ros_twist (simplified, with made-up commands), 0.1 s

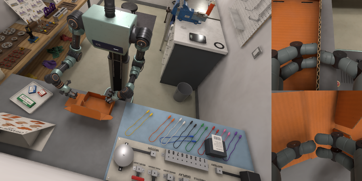R 415 -199 906, -1 48 -88, -2 88 48, 0, tips 0 -10 130, 12 5 131, -12 6 131. L 331 47 895, 6 -74 -67, -100 -4 -4, 0, tips 0 10 129, 12 -5 130, -12 -5 130. Base. Camera 863 344 1914, -56 -7 -83, -27 96 10

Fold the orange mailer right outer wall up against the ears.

right_twist: {linear: {x: 0.000, y: 0.000, z: 0.000}, angular: {x: 0.00, y: 0.00, z: 0.00}}
right_gripper: {position: 0.000}
right_thumb: {thumb_x: 0.000, thumb_y: 0.013, thumb_z: -0.010}
right_index: {index_x: 0.000, index_y: 0.000, index_z: 0.000}
right_middle: {middle_x: 0.000, middle_y: 0.000, middle_z: 0.000}
left_twist: {linear: {x: 0.000, y: 0.000, z: 0.000}, angular: {x: 0.00, y: 0.00, z: 0.00}}
left_gripper: {position: 0.000}
left_thumb: {thumb_x: 0.000, thumb_y: 0.000, thumb_z: 0.000}
left_index: {index_x: 0.000, index_y: 0.000, index_z: 0.000}
left_middle: {middle_x: 0.000, middle_y: 0.000, middle_z: 0.000}
cmd_vel: {linear: {x: 0.000, y: 0.000}, angular: {z: 0.00}}
